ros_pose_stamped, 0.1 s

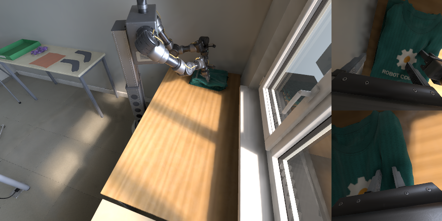R 590 58 61, 38 -14 -91, -38 -93 -1, 30. L 598 237 155, 27 -8 -96, -32 -95 -1, 110. Base. Camera 157 -1112 963, 0 66 -75, 100 -4 -3
right_pose: {position: {x: 0.5898, y: 0.0582, z: 0.0612}, orientation: {x: 0.960, y: -0.188, z: 0.204, w: 0.035}}
right_gripper: {position: 0.0304}
left_pose: {position: {x: 0.5976, y: 0.2372, z: 0.1548}, orientation: {x: 0.977, y: -0.159, z: 0.141, w: 0.016}}
left_gripper: {position: 0.1100}
base: {forward: 0.0000, left: 0.0000, turn_left: 0.000}

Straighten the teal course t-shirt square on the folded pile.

right_pose: {position: {x: 0.5884, y: 0.0554, z: 0.0601}, orientation: {x: 0.961, y: -0.188, z: 0.202, w: 0.032}}
right_gripper: {position: 0.0306}
left_pose: {position: {x: 0.5986, y: 0.2378, z: 0.1538}, orientation: {x: 0.977, y: -0.159, z: 0.141, w: 0.016}}
